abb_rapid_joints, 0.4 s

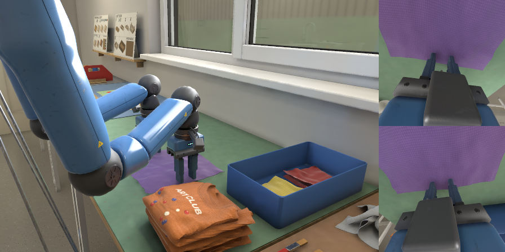R joints -26 10 99 0 -109 -65, 452 -38 799, 1 0 -100, 100 0 1, 32. L joints -5 4 107 0 -111 -85, 453 184 800, 0 0 -100, -100 0 0, 32. Torso joints 638. Base. Camera 43 -698 1209, 51 80 -32, 84 -54 0
T_ROB_R: MoveAbsJ [-25.6,9.9,99.5,-0.2,-108.9,-64.6], vmax, fine, tool0;
T_ROB_R: g_MoveTo 32.0;
T_ROB_L: MoveAbsJ [-4.8,4.3,106.7,0.0,-110.9,-85.4], vmax, fine, tool0;
T_ROB_L: g_MoveTo 31.8;
Set_torso [638.4];
Set_base [0.0,0.0,0.0];

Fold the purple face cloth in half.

T_ROB_R: MoveAbsJ [-25.6,10.2,98.5,-0.2,-108.8,-64.6], vmax, fine, tool0;
T_ROB_L: MoveAbsJ [-4.7,4.3,106.3,0.1,-110.5,-85.4], vmax, fine, tool0;
